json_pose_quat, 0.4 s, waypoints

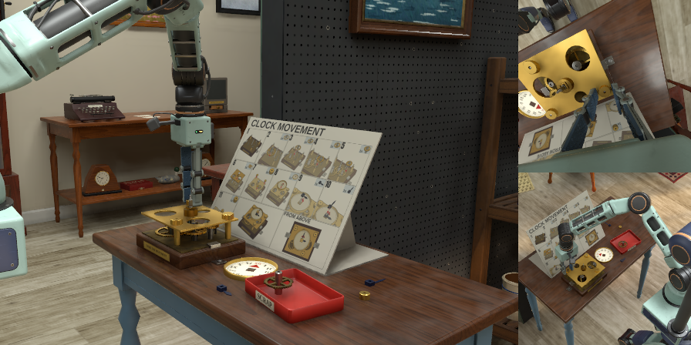R 525 257 103, 2 2 -100, 7 100 2, 33. Base. Camera -32 -847 395, 55 81 -19, 83 -56 1
{"arm": {"position": [0.525, 0.257, 0.103], "rotation": [0.008, 0.034, 0.999, 0.009], "gripper": 0.033}, "base": [0.000, 0.000, 0.000]}

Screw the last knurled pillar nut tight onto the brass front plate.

{"arm": {"rotation": [0.007, -0.033, 0.999, 0.009], "gripper": 0.019}}
